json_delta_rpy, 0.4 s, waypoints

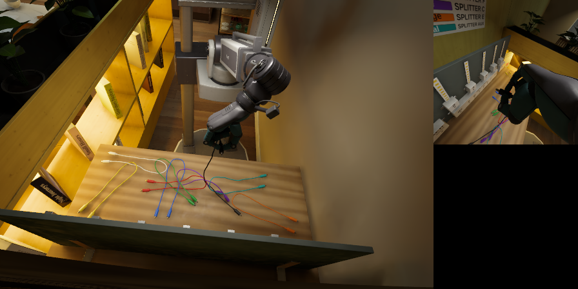R 582 -112 408, 36 -1 -93, -4 -100 0, 0, tips 18 37 105, 20 56 103, 7 33 70, -8 28 64, -17 31 56. Base. Camera 907 -211 899, -57 15 -81, 12 99 9

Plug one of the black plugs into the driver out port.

{"arm": {"position": {"x": 18.4, "y": 16.0, "z": 106.3}, "rotation": {"roll": -0.2, "pitch": -4.3, "yaw": -0.1}, "thumb": {"thumb_x": 2.3, "thumb_y": 17.8, "thumb_z": -13.0}, "index": {"index_x": 3.6, "index_y": -15.7, "index_z": -11.8}, "middle": {"middle_x": 0.0, "middle_y": -0.1, "middle_z": 0.7}, "ring": {"ring_x": -0.2, "ring_y": 0.1, "ring_z": -1.6}, "little": {"little_x": 0.5, "little_y": 0.1, "little_z": 0.8}}}
